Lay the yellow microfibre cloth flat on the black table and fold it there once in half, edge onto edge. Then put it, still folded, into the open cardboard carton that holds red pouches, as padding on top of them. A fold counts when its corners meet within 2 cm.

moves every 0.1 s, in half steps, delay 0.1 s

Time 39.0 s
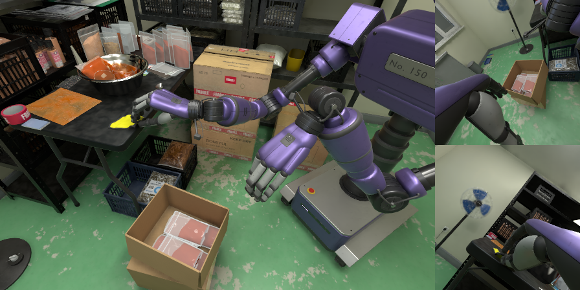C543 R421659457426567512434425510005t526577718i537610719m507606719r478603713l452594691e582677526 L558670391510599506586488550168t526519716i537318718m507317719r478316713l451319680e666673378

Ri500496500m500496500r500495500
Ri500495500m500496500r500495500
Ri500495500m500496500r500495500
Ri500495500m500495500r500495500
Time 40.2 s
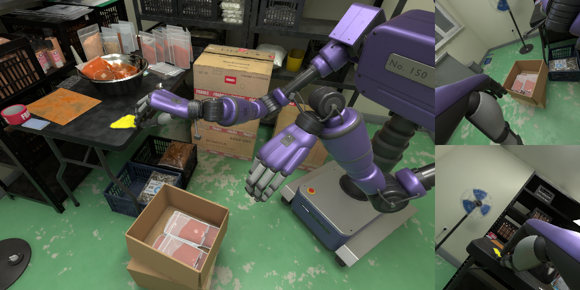C543 R421659457426567512434425510000t525571719i538593721m507592721r478588713l452592691e582677526 L558670391510599506586488550168t526519716i537318718m507317719r478316713l451319680e666673378

Rt502513496i499494497m501496497
Rt502522493i499490496m501493497
Rt503529490i498486494m501491496
hold
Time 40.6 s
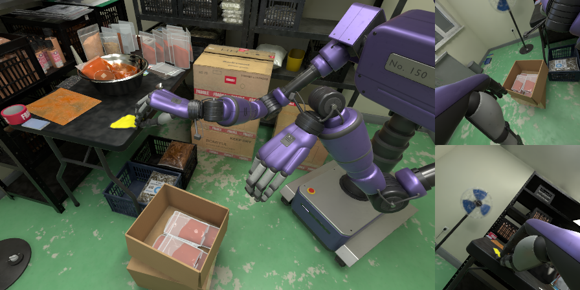C543 R420659457426567512434425510000t526574718i537590720m507592721r478588713l452592691e582677526 L558670391510599506586488550168t526519716i537318718m507317719r478316713l451319680e666673378

hold
hold
R496492501498500494500i499487495
R492486503499502490500
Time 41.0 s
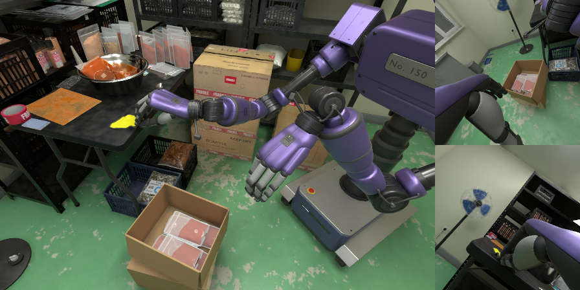C543 R420659457427568511433427511000t525574718i537591720m507592721r478588713l452592691e582677525 L558670391510599506586488550168t526519716i537318718m507317719r478316713l451319680e666673378

R487476504497502484500
R482472504496500476500
R477468508495500474500
R479468505496500476500
